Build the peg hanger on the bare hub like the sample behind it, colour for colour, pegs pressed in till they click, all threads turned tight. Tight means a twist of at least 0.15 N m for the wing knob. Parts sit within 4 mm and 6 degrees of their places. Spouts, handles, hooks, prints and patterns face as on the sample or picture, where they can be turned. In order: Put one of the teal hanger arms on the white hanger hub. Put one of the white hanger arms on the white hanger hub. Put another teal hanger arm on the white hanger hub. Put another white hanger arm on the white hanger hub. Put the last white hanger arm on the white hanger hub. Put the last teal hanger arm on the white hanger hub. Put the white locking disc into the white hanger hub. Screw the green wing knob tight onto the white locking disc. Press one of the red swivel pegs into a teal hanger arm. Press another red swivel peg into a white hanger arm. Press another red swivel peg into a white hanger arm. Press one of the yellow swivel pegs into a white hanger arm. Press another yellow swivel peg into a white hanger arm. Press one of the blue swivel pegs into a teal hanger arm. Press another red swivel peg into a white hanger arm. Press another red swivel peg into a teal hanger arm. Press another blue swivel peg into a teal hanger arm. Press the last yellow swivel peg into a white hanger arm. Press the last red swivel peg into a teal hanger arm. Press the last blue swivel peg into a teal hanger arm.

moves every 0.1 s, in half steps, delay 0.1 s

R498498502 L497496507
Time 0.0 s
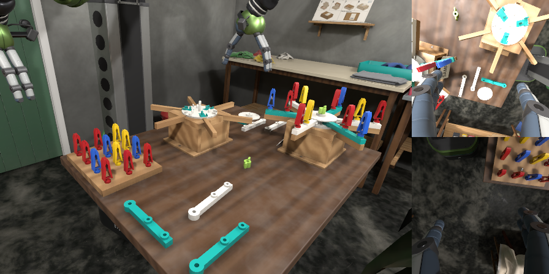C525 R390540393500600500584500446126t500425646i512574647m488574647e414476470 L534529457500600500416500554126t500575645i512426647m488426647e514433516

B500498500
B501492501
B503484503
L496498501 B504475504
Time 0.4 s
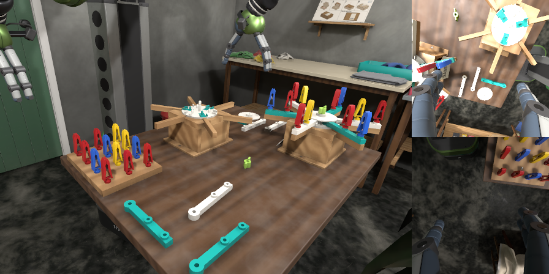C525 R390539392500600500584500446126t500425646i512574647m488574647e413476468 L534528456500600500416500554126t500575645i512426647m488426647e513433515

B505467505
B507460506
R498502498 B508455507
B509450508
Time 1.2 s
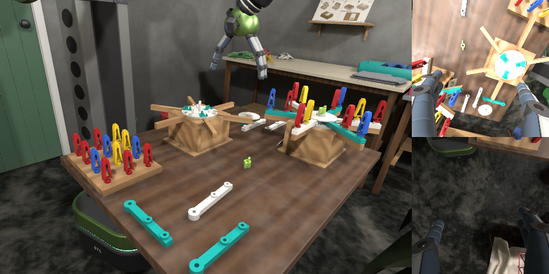C525 R382540355500600500586500449126t500425646i512574647m488574647e403476435 L523529425500600500414500551126t500575645i512426647m488426647e501432485

B509441509
B509443509
B509446509
B509450508
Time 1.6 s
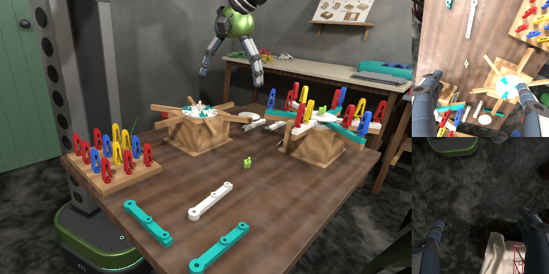C525 R377540330500600500588500452126t500425646i512574647m488574647e396476411 L516529403500600500412500548126t500575645i512426647m488426647e493432464

B508456507
B506462506
B505468505
B504475504
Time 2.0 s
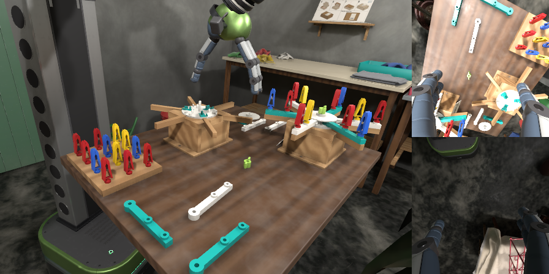C525 R374540312500600500589500454126t500425646i512574647m488574647e392476392 L512529388500600500412500547126t500575645i512426647m488426647e487432447

B503484502
B501492501
hold
hold
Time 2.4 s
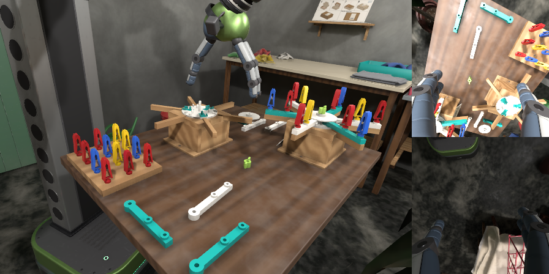C525 R373540306500600500589500454126t500425646i512574647m488574647e390477385 L511529383500600500411500546126t500575645i512426647m488426647e485432440

hold
hold
hold
hold
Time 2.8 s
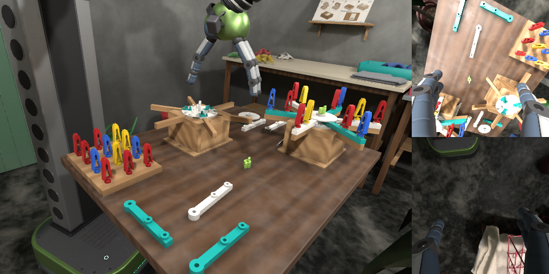C525 R374539307500600500589500454126t500425646i512574647m488574647e390476385 L511529384500600500411500546126t500575645i512426647m488426647e485432440

hold
hold
hold
hold
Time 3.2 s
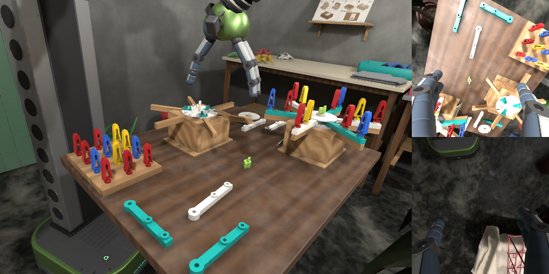C525 R373540306500600500589500454126t500425646i512574647m488574647e390476385 L511529383500600500411500546126t500575645i512426647m488426647e485432440

hold
hold
R512500508500496500500t500501500i500499500m500499500 L495510507498500498500t500498500i500502500m500502500e492524512
R528500514500490500500t500510500i500490500m500490500 L494522510495500497500t500490500i500510500m500510500e486542521
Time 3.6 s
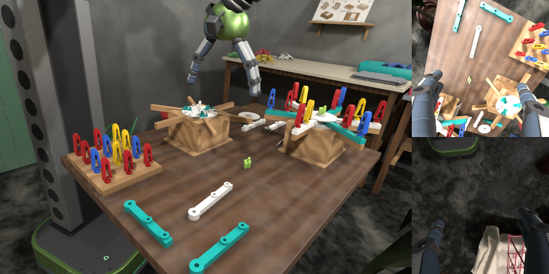C525 R373540306500600500589500454126t500425646i512574647m488574647e390476385 L511529384500600500411500546126t500575645i512426647m488426647e485432440

R546502523500482500500t500512500i500488500m500488500 L493534514493500495500t500488500i500512500m500512500e480560531
R561502527500478498500t500511499i500489499m500489499 L493536516490500494500t500489500i500511500m500511500e479560533
R575504533500472498500t500510499i500490499m500490499 L491538516490500494500t500489500i500511500m500511500e477558536
R584504537500470498500t500511500i500489500m500489500 L489536517490500494500t500489500i500511500m500511500e477556536
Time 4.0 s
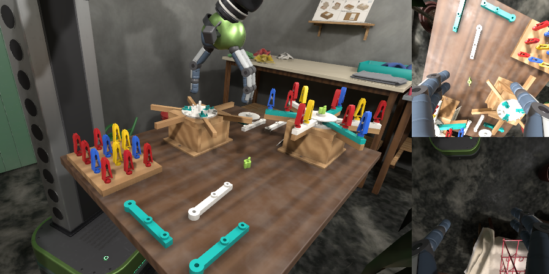C525 R381540309500600500593500462105t500438646i512560647m488560647e391477388 L510534385502600497411503546106t500562646i512439647m488439647e482440444

R591506539500468498500t500512500i500488500m500488500 L488534519490500494500t500489500i500511500m500511500e476556538
R595506542500466498500t500512500i500488500m500488500 L488530521490498494500t500489500i500511500m500511500e476554540
R597506542499464496500t500512500i500488500m500488500 L496520528493494495500t500489500i500511500m500511500e480550541
R600506543499464496500t500512500i500488500m500488500 L506508536498486498500t500489500i500511500m500511500e487544544
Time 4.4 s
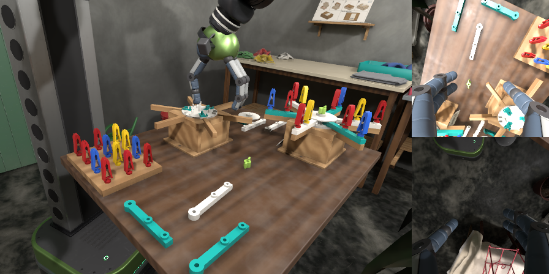C525 R395541315500600500598500479077t500452645i512546647m488546647e393479395 L509539387505600492411508545078t500548646i512453647m488453647e478449451

R600506543499464496500t500512500i500488500m500488500 L519498551500474500500t500489500i500512500m500512500
R600506543500464498500t500512500i500488500m500488500 L531494565500464502500t500489500i500512500m500512500
R599506542500464498500t500512500i500488500m500488500 L538492578500456502500t500488500i500512500m500512500
R597506542500464498500t500512500i500488500m500488500 L541490585502452502500t500488500i500512500m500512500
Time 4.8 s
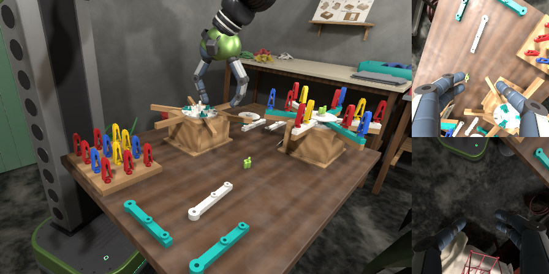C525 R410543321502600500600498498048t500467646i512532647m488532647e394480400 L512540394507600493406509533051t500535646i512467647m488467647e476457459

R597506542500464498500t500511497i500492498m500492498 L542488587502450502500t500494499i500505499m500505499
R597506542500464498500t500502500i500498500m500498500 L542488587502450502500t500481494i500515496m500515496
R597506542502464498500t500508498i500493499m500493499 L542488587500450502500t500494498i500504499m500504499
R599506542501464496500t500520492i500484495m500484495 L542490589500448502500t500482493i500514496m500514496
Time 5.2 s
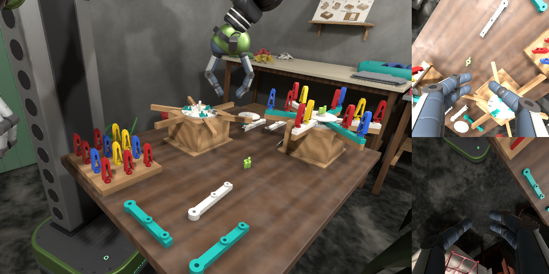C525 R426544327502600500598498518029t500477645i512523646m488523646e395480403 L519538407507600495401507507022t500519643i512480645m488480645e475465471

R599506542501464496500t500503500i500497500m500497500 L542490589501448504500t500506503i500497502m500497502
R599504542501464496500t500492503i500505502m500505502 L542490589501448504500
R599506542502466498500 L542488587501450504500
R599506542502464498500 L542488587500450502500
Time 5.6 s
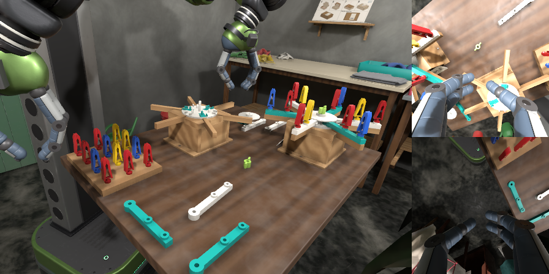C525 R441545333503600501593497536021t500481644i512519646m488519646e397480403 L525537421506600498402506479024t500521645i512480646m488480646e474470480

R600506543502464498500 L544488587500450502500
R597506542502464498500 L544490587500450502500
R595506540500466498500 L544490587500450502500
R591506539500468498500 L542490587501450504500
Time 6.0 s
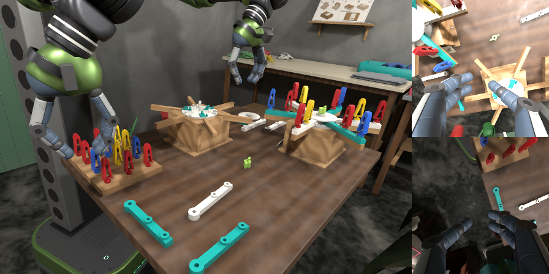C525 R457546340503600503585496553028t500477645i512522647m488522647e402479401 L532535434505600499411504454028t500523646i512478647m488478647e472472488

R583504535502470498500 L542490587500448502500
R575504533502472498500 L542488587500448502500
R561502525502478498500 L542490587500448502500
R546502521502482498500 L542488587500450502500
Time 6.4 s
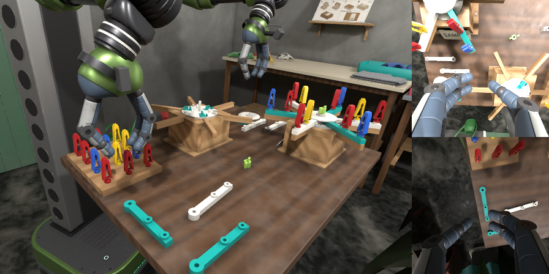C525 R470547345503600503575495566028t500477645i512522647m488522647e408478400 L539534447504600501427503432028t500523646i512478647m488478647e471474495

R528500514 L542488587498450502500
R514500507500494498500 L542490587498450502500
L542490587498450502500
L542488587500450502500
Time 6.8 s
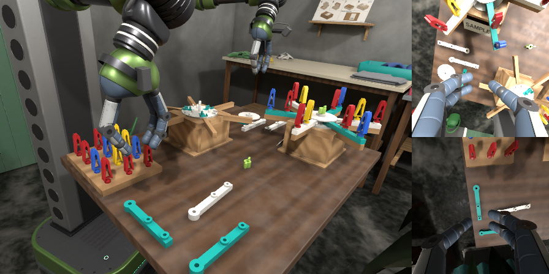C525 R475547347504600504571495571028t500477645i512522647m488522647e411477399 L546532461502600500448501415028t500523646i512478647m488478647e471475500

L541488583498450502500
L538490578498454502500
R498498500 L531492565498462500500
L523494548500472500500
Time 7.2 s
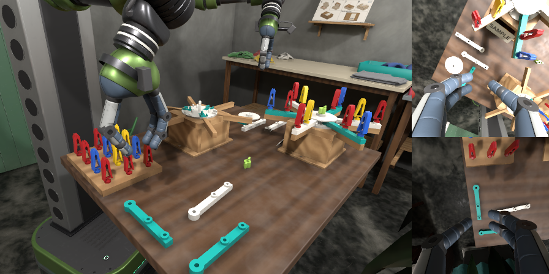C525 R475548347504600504571495571028t500477645i512522647m488522647e411477400 L552531473500600500472500404028t500523646i512478647m488478647e472475504

L513494530
L505496515
hold
L498498502500498500500
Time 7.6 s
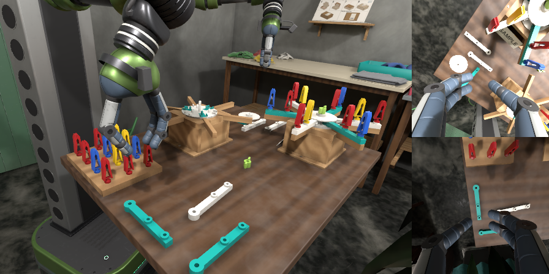C525 R475547347504600504571495571028t500477645i512522647m488522647e411477400 L555530478500600500481500402028t500523646i512478647m488478647e472475506

L498498500
hold
hold
hold
hold
R496498501 L496498501
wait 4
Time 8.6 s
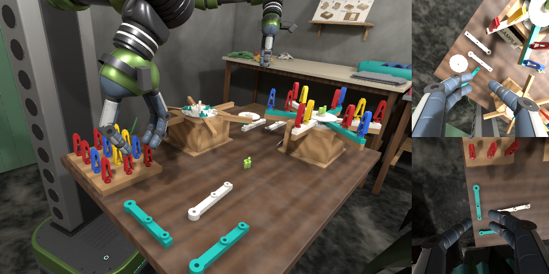C525 R475547347504600504571495571028t500477645i512522647m488522647e410477400 L555530478500600500482500402028t500523646i512478647m488478647e472475506

R498506500e503506497 L498506500e502506500
R498518500e503518497 L498518500e502518500
R498536500e503534497 L498534500e502534500
R498552500e503546497 L498552500e502546500
R498564500e505552497 L498564500e502554500
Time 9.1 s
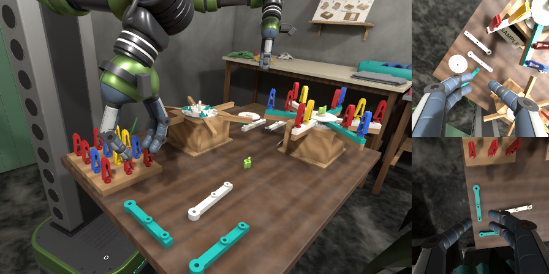C525 R475551347504600504571495571028t500477645i512522647m488522647e410479400 L555534478500600500482500402028t500523646i512478647m488478647e472477506

R498564500e505556497 L498564500e502556500
R498564500e503556497 L498562500e502556500
R498556500e503556497 L498556500e502556500
R498554500e503556497 L498554500e502556500
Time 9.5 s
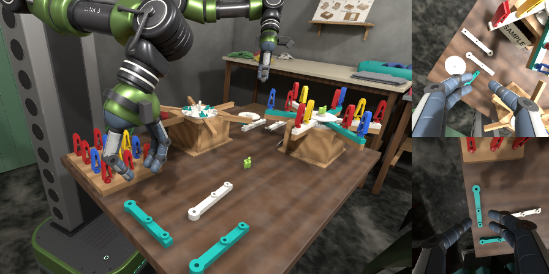C525 R475561347504600504571495571028t500477645i512522647m488522647e411488400 L555544478500600500482500402028t500523646i512478647m488478647e472486506

R498552500e504556499 L498552500e502556500
R498556500e503556497 L498554500e504556499
R498556500e503556497 L498556500e504556499
R498556500e504556499 L498554500e502556500
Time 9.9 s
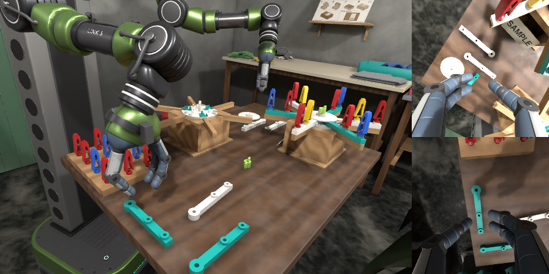C525 R475570347504600504571495571028t500477645i512522647m488522647e411497400 L555552478500600500482500402028t500523646i512478647m488478647e472494506

R498554500e504556499 L498554500e502556500
R498550500e502556500 L498550500e502556500
R498540500e500556500 L498542500e502556500
R498526500
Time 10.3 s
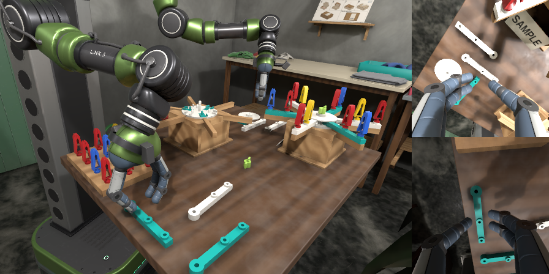C525 R475578347504600504571495571028t500477645i512522647m488522647e411505399 L555561478500600500482500402028t500523646i512478647m488478647e472503506

hold
hold
hold
hold
hold
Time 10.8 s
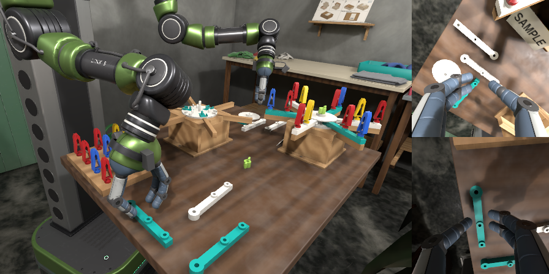C525 R475580347504600504571495571028t500477645i512522647m488522647e410510400 L555563478500600500482500402028t500523646i512478647m488478647e472508506

R500512498
R499522496
R497530497
R497530497
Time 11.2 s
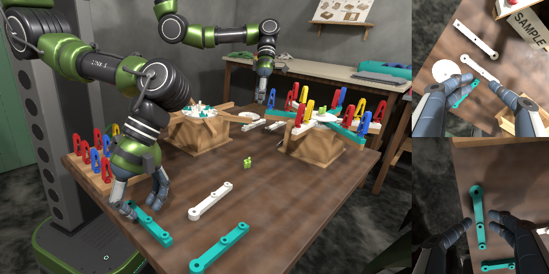C525 R475583347504600504571495571028t500477645i512522647m488522647e411510399 L555563478500600500482500402028t500523646i512478647m488478647e472508506

R498522498
R498512500500502500500
hold
hold
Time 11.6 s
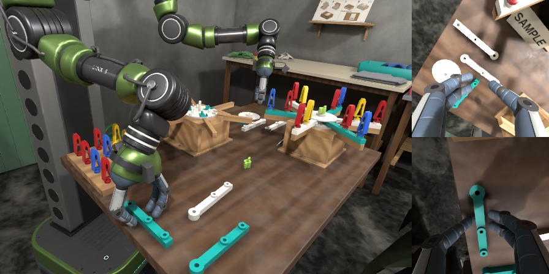C525 R474586346504600504571495570028t500477645i512522647m488522647e412510399 L555563478500600500482500402028t500523646i512478647m488478647e472508506

hold
Rt500504500i500496500m500496500
R498500500t500505500i500495500m500495500
Rt500505500i500495500m500495500
Rt500505500i500495500m500495500
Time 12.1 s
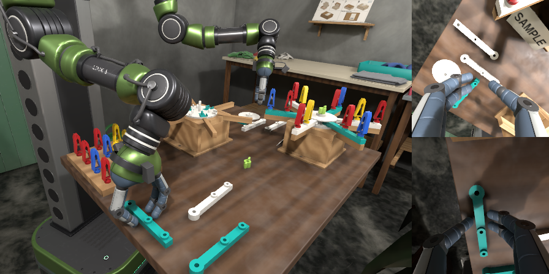C525 R475586346504600504571495570023t500480645i512519647m488519647e412510399 L555563478500600500482500402028t500523646i512478647m488478647e472508506

Rt500505500i500495500m500495500
Rt500505500i500495500m500495500
Rt500499500i500497500m500499500
R498496500t500504498i500497498m500497498
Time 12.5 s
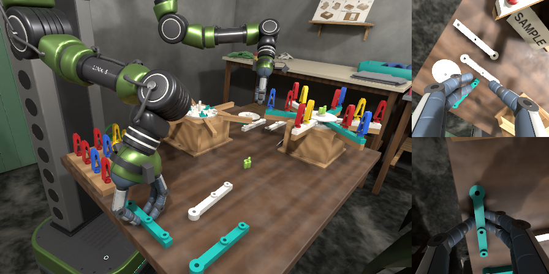C525 R475586346504600504571495570014t500484646i512515647m488515647e412510399 L555563478500600500482500402028t500523646i512478647m488478647e472508506

R498480502t500508496i500494497m500494497
R499458506500504500500t500512495i500493497m500492497
R500440520500516500500
R500432539500530500500i500492497
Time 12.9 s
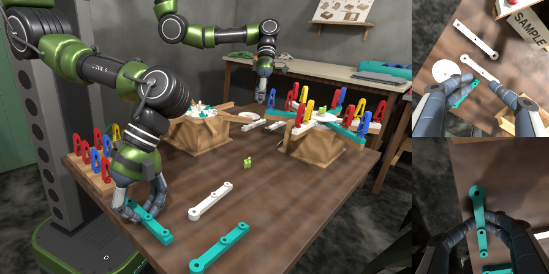C525 R475584347504600504571495570012t500485645i512514646m488514646e411510399 L555563478500600500482500402028t500523646i512478647m488478647e472508506

R500442555500540500500t500509497m500492497
R502456563500546498500
R502470563498546490500
R501478559494544481500
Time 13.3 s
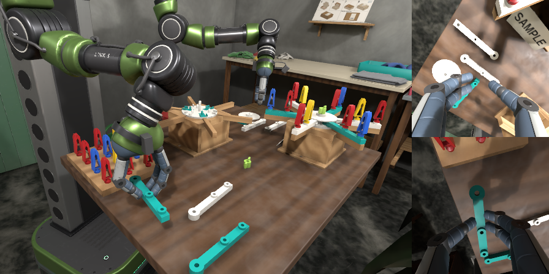C525 R475575353505600503583495556012t500485645i512514646m488514646e410511401 L555563478500600500482500402028t500523646i512478647m488478647e472508506

R498482554492540473500
R495482552491538469500
R496482554495540468500
R496482556497540468500
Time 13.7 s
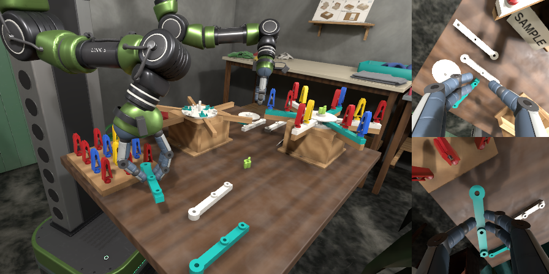C525 R475572362517599496592486536012t500485645i512514646m488514646e403512405 L555563478500600500482500402028t500523646i512478647m488478647e472508506

R498482558499542467500
R499480560503542469500
R499480562508542472500
R499480562510542473500
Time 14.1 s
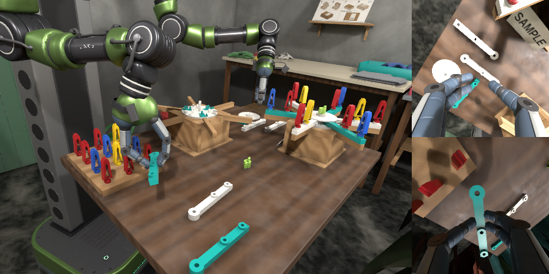C525 R476569371532594489594470516012t500485645i512514646m488514646e394513410 L555563478500600500482500402028t500523646i512478647m488478647e472508506

R500480564515544476500
R500478564518544478500
R500478564522544481500
R499480562523542483500
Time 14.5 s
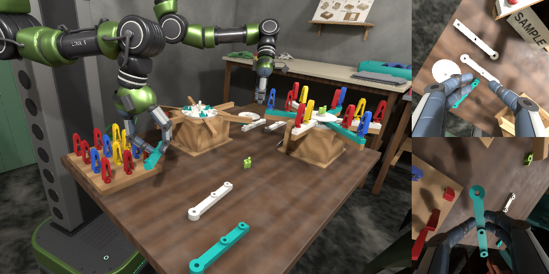C525 R476566381541590487590457492012t500485645i512514646m488514646e387513412 L555563478500600500482500402028t500523646i512478647m488478647e472508506

R500484545518530488500
R500490527511518494500
hold
R499498504
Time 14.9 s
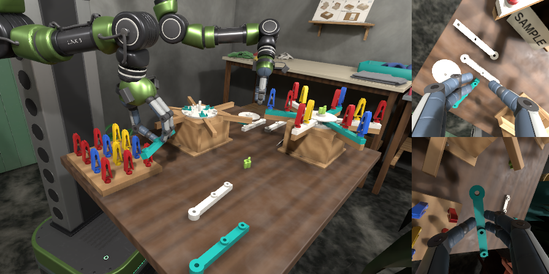C525 R477563388546588487583453471012t500485645i512514646m488514646e383513413 L555563478500600500482500402028t500523646i512478647m488478647e472508506

hold
hold
R498492519510512498500
R500486539518524496500
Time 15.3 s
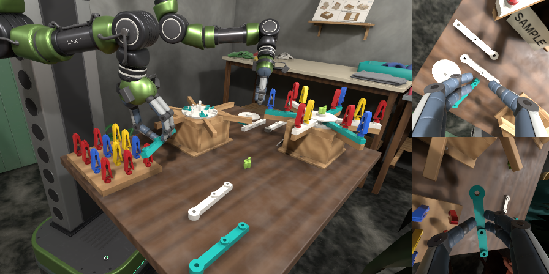C525 R477563389546588488583453470012t500485645i512514646m488514646e383513413 L555563478500600500482500402028t500523646i512478647m488478647e472508506

R502480555525536494500
R501480561528540496500
R502478563531542499500
R502478563531542503500
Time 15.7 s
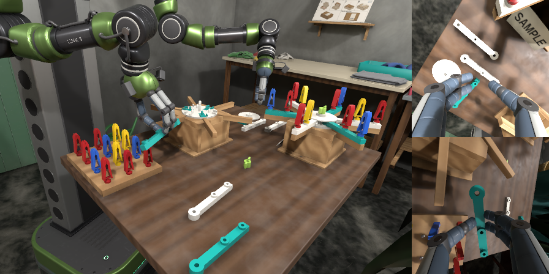C525 R477560397546588490574456450012t500485645i512514646m488514646e381513413 L555563478500600500482500402028t500523646i512478647m488478647e472508506

R502478563530542508500
R502478563529542512500
R503478561526542517500
R503478561525540519500
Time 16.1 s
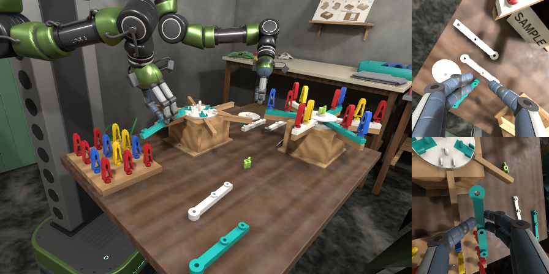C525 R478557407540591494562468428012t500485645i512514646m488514646e382513413 L555563478500600500482500402028t500523646i512478647m488478647e472508506

R505478558522540524500
R505478558518540527500
R504480554515540530500
R504480554509540533500
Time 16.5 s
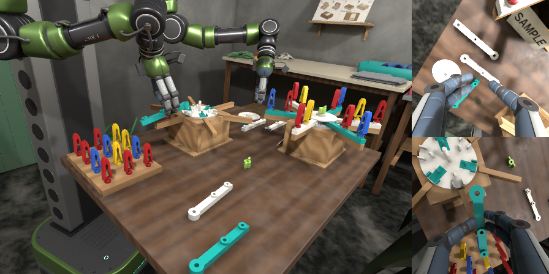C525 R478554416527596497547484413012t500485645i512514646m488514646e386513412 L555563478500600500482500402028t500523646i512478647m488478647e472508506

R503482553505540534500
R504480554501540533500
R502480557500542527500
R503480561498546521500
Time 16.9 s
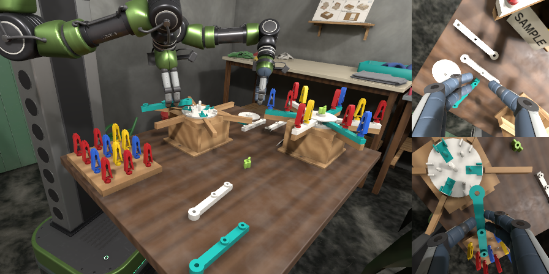C525 R479551424509599496530493405012t500485645i512514646m488514646e394513411 L555563478500600500482500402028t500523646i512478647m488478647e472508506

R502478565501548512500
R501478567501550506500
R501478567500552502500
R501486567502552502500
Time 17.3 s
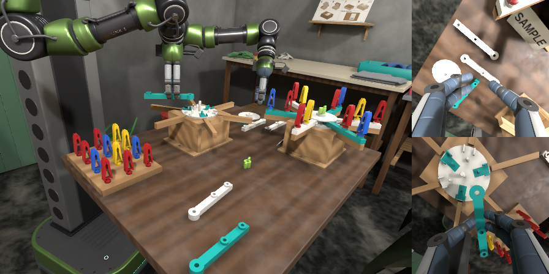C525 R480548434501600494505494400012t500485645i512514646m488514646e397513412 L555563478500600500482500402028t500523646i512478647m488478647e472508506

R502508563502550500500
R500532557502544500500
R499550541500532500500
R499552525
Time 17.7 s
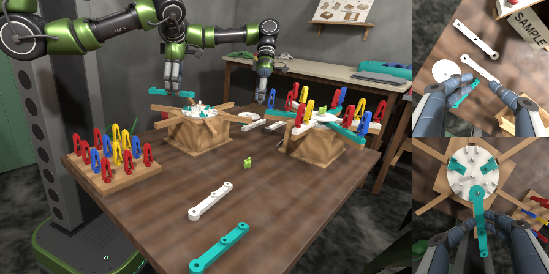C525 R480550444499600494479494402012t500485645i512514646m488514646e395513412 L555563478500600500482500402028t500523646i512478647m488478647e472508506

R498538511
R499522504502504498500
hold
hold
